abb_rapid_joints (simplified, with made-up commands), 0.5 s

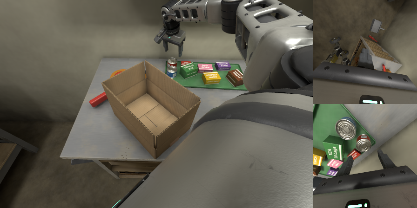R joints 85 55 -107 50 -94 68 -104, 516 -561 921, 5 -25 -97, 98 20 0, 73. L joints 49 81 -32 118 -88 93 94, 388 352 1092, 22 -13 -97, 84 -48 26, 0. Torso joints 475. Base. Head -43 53. Camera 94 -50 1339, 44 -41 -80, -68 -73 0
T_ROB_R: MoveAbsJ [84.9,55.2,-106.7,49.7,-93.7,68.2,-103.6], v10, fine, tool0;
T_ROB_R: g_MoveTo 72.9;
T_ROB_L: MoveAbsJ [49.2,81.3,-32.4,117.8,-88.1,92.9,93.8], v10, fine, tool0;
T_ROB_L: g_MoveTo 0.0;
Set_torso [474.7];
Set_base [0.0,0.0,0.0];
Set_head [-42.9,53.1];

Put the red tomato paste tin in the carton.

T_ROB_R: MoveAbsJ [79.4,52.4,-106.2,45.1,-92.4,63.7,-104.3], v80, fine, tool0;
T_ROB_L: g_MoveTo 0.5;
Set_base [0.1,0.0,0.0];
Set_head [-42.8,53.0];
